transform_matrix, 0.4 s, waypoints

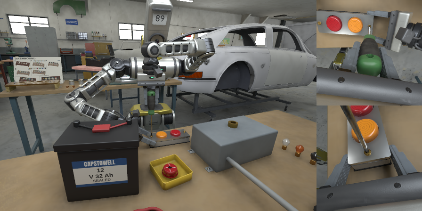R 416 -92 27, -5 84 -54, 100 6 0, 71. L 413 -90 205, 1 1 -100, -10 -99 -1, 34. Base. Camera 1065 -221 426, -91 23 -34, 23 97 2
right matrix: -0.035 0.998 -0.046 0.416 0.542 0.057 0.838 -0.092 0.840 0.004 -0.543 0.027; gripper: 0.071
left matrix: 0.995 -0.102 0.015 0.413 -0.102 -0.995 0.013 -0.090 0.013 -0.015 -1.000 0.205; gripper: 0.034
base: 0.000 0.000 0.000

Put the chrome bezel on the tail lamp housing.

right matrix: -0.032 0.998 -0.048 0.416 0.544 0.057 0.837 -0.091 0.839 0.001 -0.545 0.027; gripper: 0.059
left matrix: 0.502 -0.864 0.020 0.413 -0.865 -0.503 -0.003 -0.086 0.012 -0.016 -1.000 0.202; gripper: 0.001
base: 0.000 0.000 -0.001
